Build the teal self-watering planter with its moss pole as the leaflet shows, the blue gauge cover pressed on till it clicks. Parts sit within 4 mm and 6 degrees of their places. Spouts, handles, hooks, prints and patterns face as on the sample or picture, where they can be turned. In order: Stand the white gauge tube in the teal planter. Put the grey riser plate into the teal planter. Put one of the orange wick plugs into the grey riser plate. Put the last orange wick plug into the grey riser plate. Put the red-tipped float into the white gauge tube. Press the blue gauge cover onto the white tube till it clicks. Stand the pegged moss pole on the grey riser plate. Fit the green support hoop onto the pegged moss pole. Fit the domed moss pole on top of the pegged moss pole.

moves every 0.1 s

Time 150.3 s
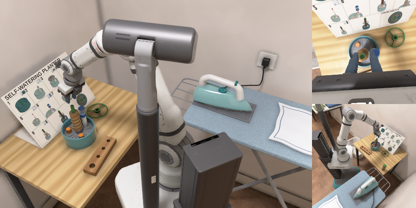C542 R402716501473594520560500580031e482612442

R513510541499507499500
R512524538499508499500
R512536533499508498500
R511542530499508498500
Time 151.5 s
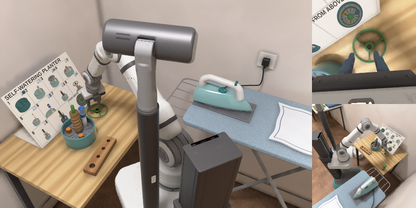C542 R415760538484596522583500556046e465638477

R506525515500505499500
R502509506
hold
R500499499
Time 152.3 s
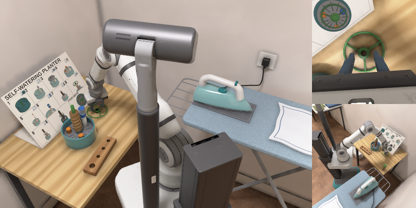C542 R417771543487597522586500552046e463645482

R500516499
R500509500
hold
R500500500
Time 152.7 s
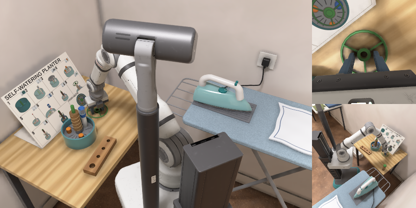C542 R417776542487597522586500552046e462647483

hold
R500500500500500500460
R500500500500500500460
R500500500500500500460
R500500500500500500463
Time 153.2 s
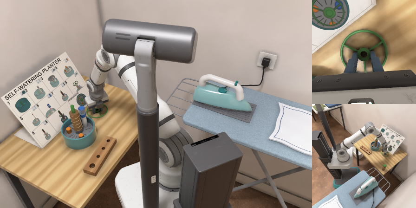C542 R417776542487597522586500552030e462647483

hold
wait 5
R500493500
R500484500
R500470500
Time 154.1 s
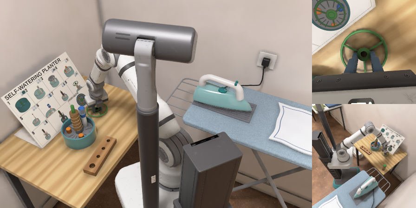C542 R417774543487597522586500552030e462646483

R500460499
R500453497
R498451494
R495452489
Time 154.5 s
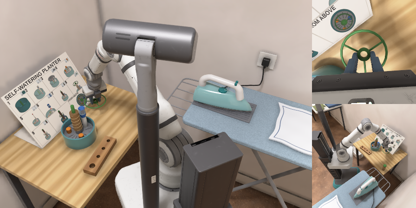C542 R417755541487597522586500552030e467635476

R493453483
R490455474500501500500
R489456468
R487458464
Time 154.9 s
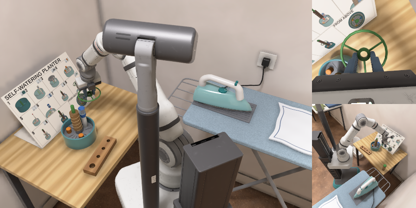C542 R413737532487597522586500551030e472625464

R486459462
R485460461499501500500
R485463459
R484476457500501500500
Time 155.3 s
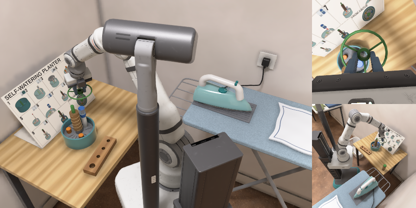C542 R407720516487597522587500550030e476617451

R483491455
R486502462500501499500
R490505473
R495504486
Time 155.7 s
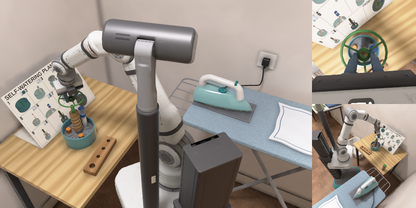C542 R401719500488597523587500549030e475615444

hold
hold
hold
R503500495499500500500
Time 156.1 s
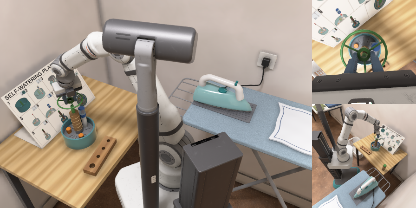C542 R401719499488597522587500549030e475615443

R505500491
R505502490499500500500
R503505493
R502508497
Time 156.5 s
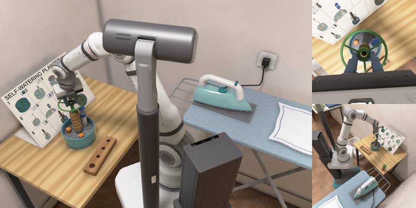C542 R402720496488597521587501549030e476614442

R501509500499500500500
R501511500
R500514500
R500519500
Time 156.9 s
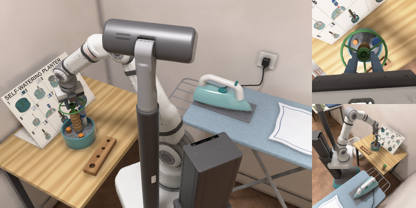C542 R403725496488597520587501549030e474615443

R500521500
R500519500
R500513500
R500506500
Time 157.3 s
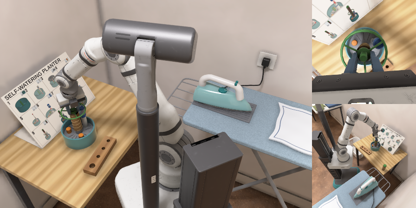C542 R402732496488597520587501549030e471617445

hold
hold
R500500500500501500511
hold
hold
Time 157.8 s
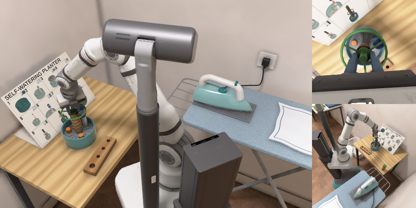C542 R402733496488597520588501548030e471617445

hold
hold
hold
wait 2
R500495500
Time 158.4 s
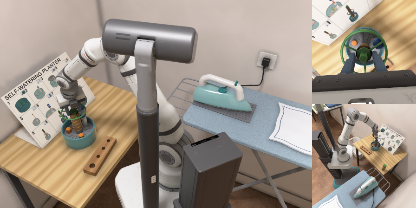C542 R402733496488597520588501548041e471617445

R500489500
R500479500
R501472500
R504470502
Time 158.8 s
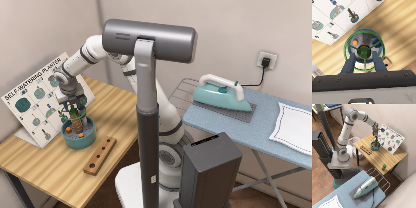C542 R402726496488597520588501548041e474615443

R509473506500500500523
R516481513501501500500
R525491519501503500500
R534501525501504500500
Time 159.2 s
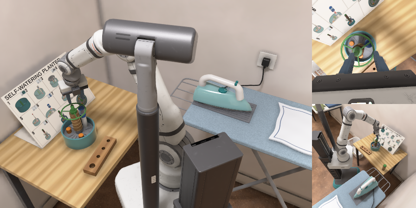C542 R407718499488597521588501547046e480612442

R540508530501504500500
R544512532501505500500
R545513533501505501500
R544513533501505501500
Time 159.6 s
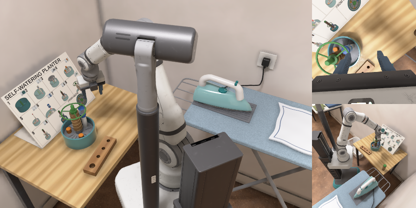C542 R426722513488597523591501541064e486611446

R545513533502505500500
R544514532502505500500
R544514532501505500500
R544515533501505500500
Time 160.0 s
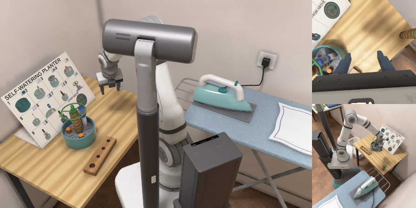C542 R444727526489596526594501535064e491612452

R544515533502505500500
R544515532502505500500
R544515532502505500500
R544515533501505500500
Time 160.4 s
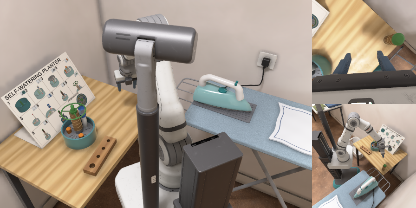C542 R461733538491596528596501529064e495615460

R544515533501505500500
R542515532502504500500
R538514529502504500500
R529511521501503500500
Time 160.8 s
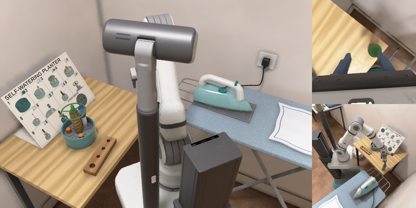C542 R478739551492595530597501523064e500619470

R519506514501502500500
R509502506
hold
R500500500500501500500
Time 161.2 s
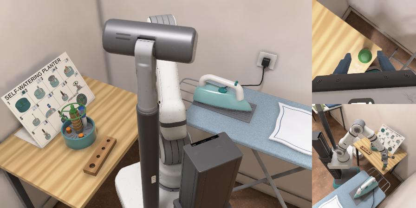C542 R485742556493595531598501521064e502621473

hold
hold
R501507498
R502514497
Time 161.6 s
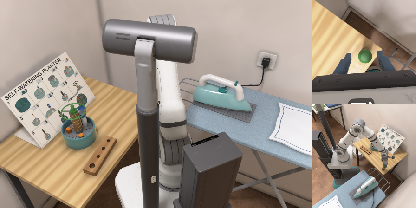C542 R485742556493595531598501520064e502621474

R502521497500500499500
R501524498
R500526499
R500524500
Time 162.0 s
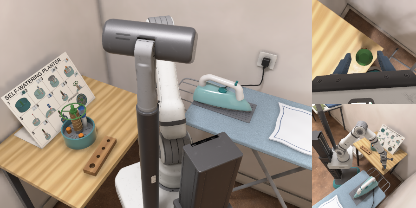C542 R486751555494595531598500520064e501625479

R501520500
R500514500
R500507500
R500502500
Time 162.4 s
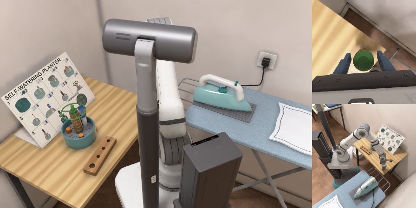C542 R486758555494595531598500520064e500628483

hold
hold
R500500500500500500460
R500500500500500500460
R500500500500500500460
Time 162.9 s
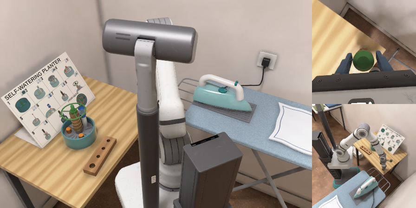C542 R486759555494595531598500520053e500628483

R500499499500500500460
R500499499500500500460
R500499500500500500490
R500500500500500500490
R500500500500500500490
hold
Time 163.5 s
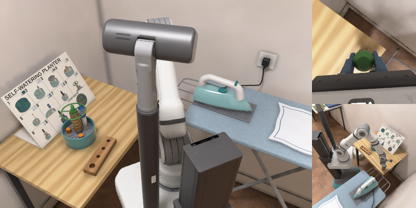C542 R486759555494595531598500520041e500628483

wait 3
R500493500
R499485499500499500500
R494476496500498500500
R486469491500496500500
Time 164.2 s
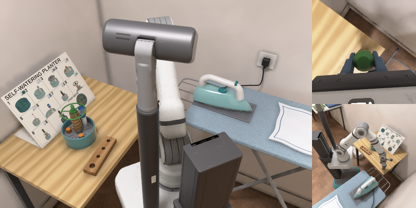C542 R485753555493595531598500521041e501625479

R474466484500493500500
R464466477500491500500
R459467473500489500500
R458466473500489500500
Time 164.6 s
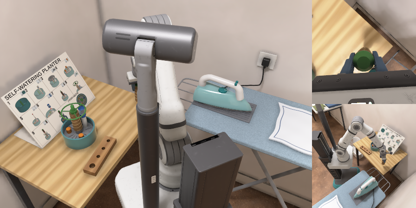C542 R472740546490595530595499532041e497618467

R458466472500489501500
R458466472499489501500
R457467473499488500500
R457466474500488500500
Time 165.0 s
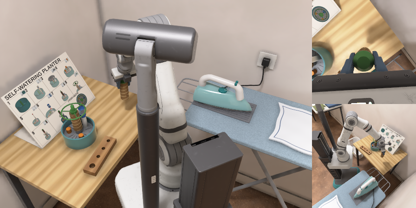C542 R457728536486595528589500545041e495612454

R458466473500489500500
R458466473500489501500
R458467473499489501500
R457469473499489500500
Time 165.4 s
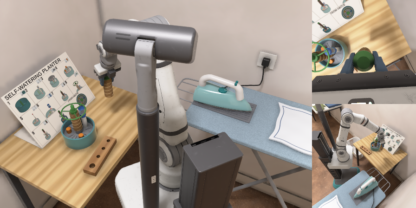C542 R437712524481595526580500560041e495609444

R456472472500488500500
R455477471500488501500
R454483469500489501500
R452488469500489500500
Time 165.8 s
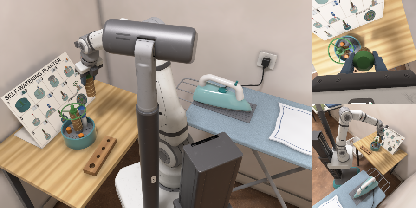C542 R421703514478595523571500571041e492609440

R452492469500489500500
R455495471499490500500
R466496478499492501500
R478498485500495501500
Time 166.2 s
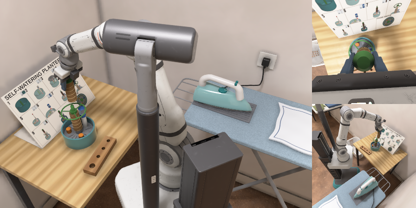C542 R402700502475595519560499580041e485610439

R490498493
R497499498
hold
hold
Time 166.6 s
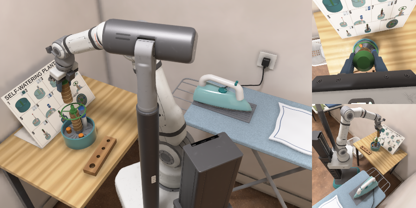C542 R398700499474595519557500582041e484610439

R506505496499500499500
R511511493
R510512495499500499500
R504510498
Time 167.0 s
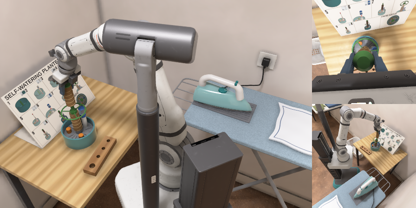C542 R401703497475595518557500582041e485610438

R501510500
R500511500
R501514500
R501519499
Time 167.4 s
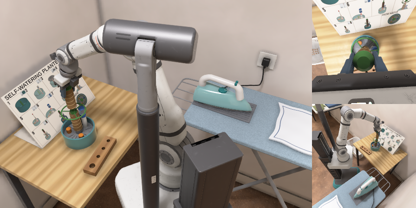C542 R401707497475595517557500582041e484611439

R500522499
R499521500
R499518501
R500515501
